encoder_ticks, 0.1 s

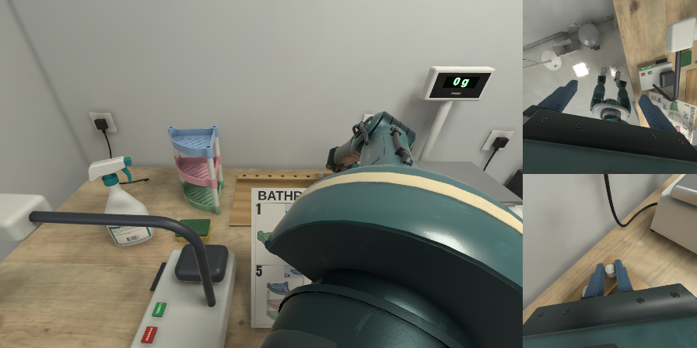R joints 72 83 -135 44 -112 27 100, 193 -902 45, -7 -75 -66, -100 9 0, 19. L joints 152 19 -121 78 -34 100 -133, 403 106 516, 0 0 -100, 0 -100 0, 110. Torso joints 499. Base. Head -58 34. Camera 76 -75 565, 43 -70 -57, -85 -52 0
2865,2991,509,2549,770,2358,3191,19,3783,2264,669,2937,1665,3190,540,110,499,0,0,2048,1383,2440

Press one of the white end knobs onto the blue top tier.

2888,3008,518,2566,746,2373,3186,0,3783,2265,669,2938,1665,3190,540,110,499,0,0,2048,1384,2440
